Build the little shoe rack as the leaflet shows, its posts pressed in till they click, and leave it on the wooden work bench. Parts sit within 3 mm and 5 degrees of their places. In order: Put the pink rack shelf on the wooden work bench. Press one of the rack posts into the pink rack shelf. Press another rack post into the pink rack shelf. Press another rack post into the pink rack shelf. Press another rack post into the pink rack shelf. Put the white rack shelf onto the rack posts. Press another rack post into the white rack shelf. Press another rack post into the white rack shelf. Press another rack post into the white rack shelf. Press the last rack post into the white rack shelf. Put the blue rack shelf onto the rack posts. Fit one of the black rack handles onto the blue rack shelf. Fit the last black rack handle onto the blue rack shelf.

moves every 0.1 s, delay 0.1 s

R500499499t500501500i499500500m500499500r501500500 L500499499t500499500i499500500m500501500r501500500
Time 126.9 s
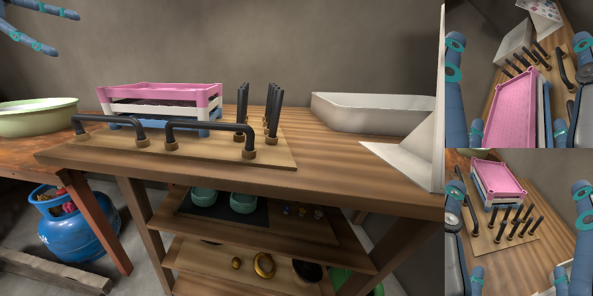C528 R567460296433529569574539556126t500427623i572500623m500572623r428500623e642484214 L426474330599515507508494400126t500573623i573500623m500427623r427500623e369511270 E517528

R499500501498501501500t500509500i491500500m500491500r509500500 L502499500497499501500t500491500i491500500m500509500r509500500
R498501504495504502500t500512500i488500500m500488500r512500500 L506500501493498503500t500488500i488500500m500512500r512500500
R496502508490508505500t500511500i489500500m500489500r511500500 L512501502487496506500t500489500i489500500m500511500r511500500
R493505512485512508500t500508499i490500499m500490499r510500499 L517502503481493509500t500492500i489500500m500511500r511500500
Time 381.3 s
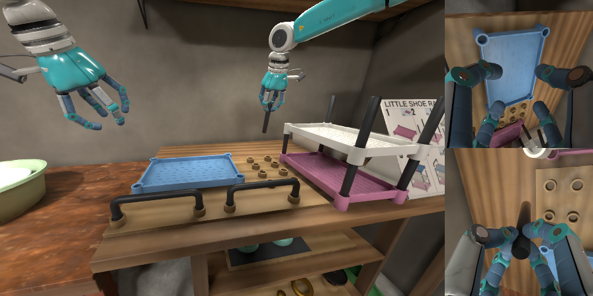C519 R549507396498594533438525426011t500490621i514500622m500515622r490500621e588450317 L439510332509587548415482549050t500531623i532500623m500469624r468500623e387457252 E479520

R529469505488489499500i473501481m502474482r519501487
R524475504489490499500i473501482m502474482r519501488
R521480503492492499500t501513492i473501482m502474482r519501488
R521484503t501513492i473501481m502473482r519502488
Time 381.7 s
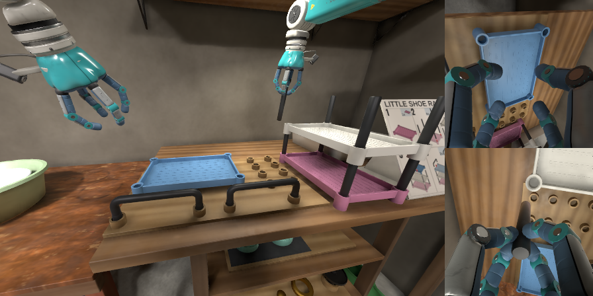C519 R561495398495599516450512414011t500490621i514500622m500515622r490500621e578451320 L439510332509587548415482549050t500531623i532500623m500469624r468500623e387457252 E479520

R519490502t501513492i473502481m503473482r519502488
R513501501t501513492i473502481m503473482r519502488
R508506501t501513492i473502481m503473482r519502488
Rt501513492i473502481m503473482r519502488
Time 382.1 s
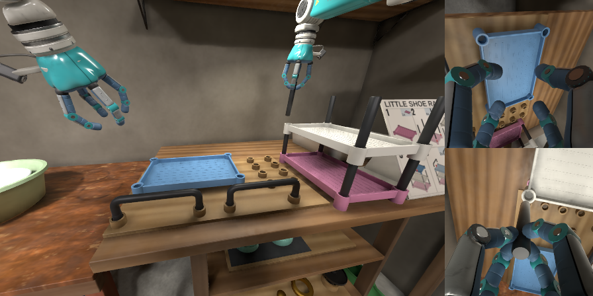C519 R568494399495599515452511413011t500490621i514500622m500515622r490500621e576453320 L439510332509587548415482549050t500531623i532500623m500469624r468500623e387457252 E479520

Rt501513492i473502481m503473482r519502489
Rt501513492i473502481m503473482r518502489
Rt501513492i472502480m503473481r518502488
R501498498t501513492i472502480m503473481r519502488 B501500500
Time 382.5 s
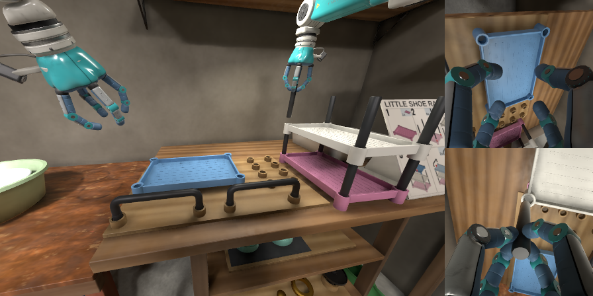C519 R568494400495599515452511413011t500490621i514500622m500515622r489500621e577453320 L439510332509587548415482549050t500531623i532500623m500469624r468500623e387457252 E479520

R502498496t501513492i472502480m503473481r518502488 B503500500
R503498493t501513492i472502480m504473481r518502489 B506500500
R504499491t501513492i472502480m504473481r518502489 B509500500
R505499489t501513492i472502480m504473481r518503489 B512500500
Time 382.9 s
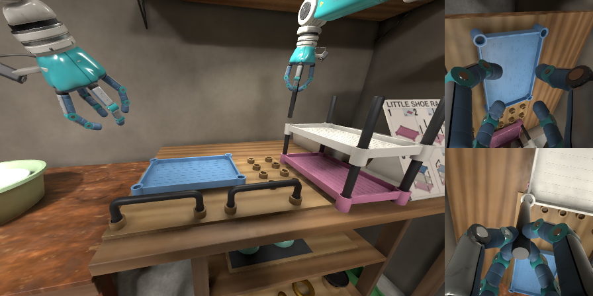C519 R569494397495599515452511413011t500490621i514500622m500515622r489500621e584450319 L439510332509587548415481549050t500531623i532500623m500469624r468500623e387457252 E479520

R505499488t501513492i472502480m504473481r518503489 B513500500
R506499487t501512492i472502479m504473481r518503489 B513500500
R506498486t501512492i472502479m504473481r518503489 B513500500
R505498488t501512492i472502480m504473481r517503489 B512500500
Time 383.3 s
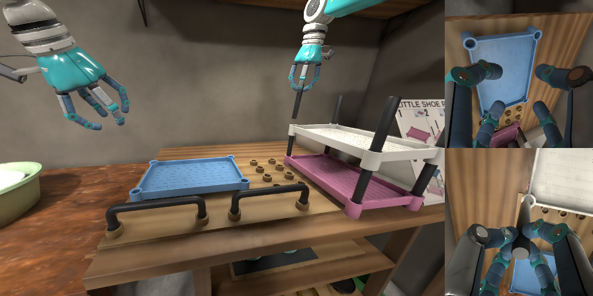C519 R571494392495599515452511413011t500490621i514500622m500515622r489500621e594448315 L439510332509587548415482549050t500531623i532500623m500469624r468500623e387457252 E479520

R503499491t501512493i473503481m504473481r518503489 B510500500
R502499493t501512493i473503481m504473480r518503489 B507500500
R502497495t501512493i473503480m504472480r517503489
Rt501512493i473503481m504473481r517503490
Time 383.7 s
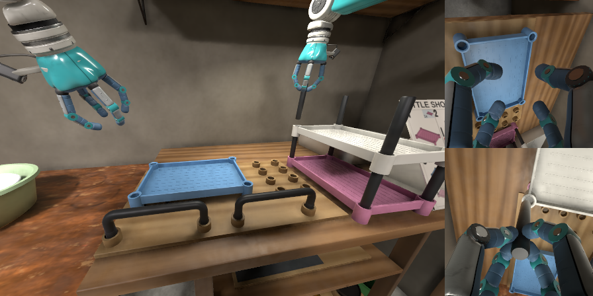C519 R572494389495599515452511413011t500489621i514500622m500514622r489500621e598447313 L439510332509587548415482550050t500531623i532500623m500469624r468500623e387457252 E479520

Rt501512493i473503481m504473481r517503490
Rt501513492i473503480m504473480r517503489
Rt501513493i472503480m504472480r517503490
Rt501513493i472503480m504472480r517503490
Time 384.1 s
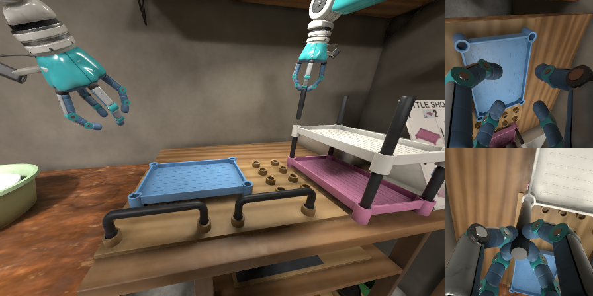C519 R572494389495599515452511413012t500489621i514500621m500514622r489500621e597447313 L439510332509587548415482549050t500531623i532500623m500469624r468500623e387457252 E479520

Rt501513492i473503480m504473480r517503489
Rt501513492i473503481m504472480r517503490
Rt501513492i473503481m504472480r517503490
Rt501513492i473503481m504473481r518503490
Rt501513492i473503481m505473481r518503490
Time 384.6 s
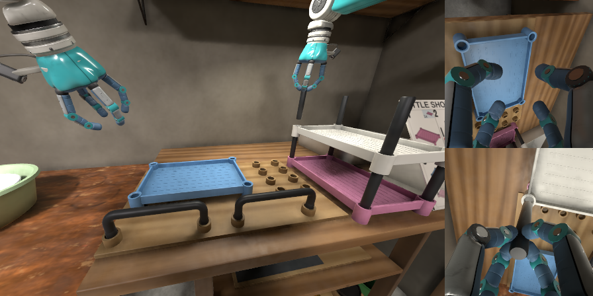C519 R572494389495599515452511413012t500489622i514500621m500514621r488500622e597447313 L439510332509587548415482549050t500531623i532500623m500469624r468500623e387457252 E479520

R500501500499500500500t501513492i473503480m505473480r518503489
R500505502498500499500t501513492i473503480m504472480r518503489
R500507502t501513492i473503480m505472480r518503489
R501505500t501513492i474503482m505473481r518503489
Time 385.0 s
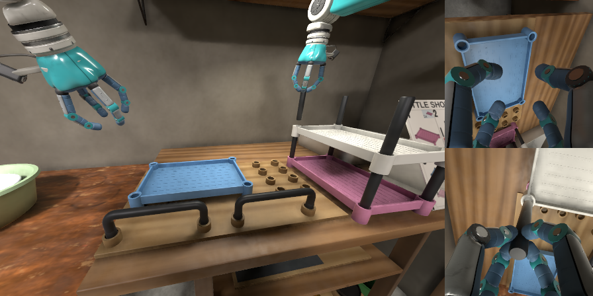C519 R572496390496599513452510413012t500489622i513500621m500514621r488500622e595448314 L439510332509587548415482549050t500531623i532500623m500469624r468500623e387457252 E479520

R501505499t501513491i474503482m505473480r518503488
R501506499t501513492i474503482m505473480r518503489
R500508499t501513492i474503482m505473480r518503489
R500507499t501514492i475503482m505473481r518503489
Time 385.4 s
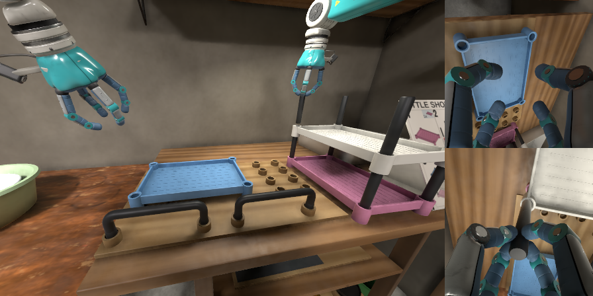C519 R572499390496599513452510413012t500488622i513500621m500514621r488500622e596449314 L439510332509587548415482549050t500531623i532500623m500469624r468500623e387457252 E479520

R501504499t501514492i475503483m505473481r518503489
Rt501514492i475503483m505474482r518503489
Rt501514491i475503482m505473481r518503489
Rt501514491i475503482m505474481r518503489
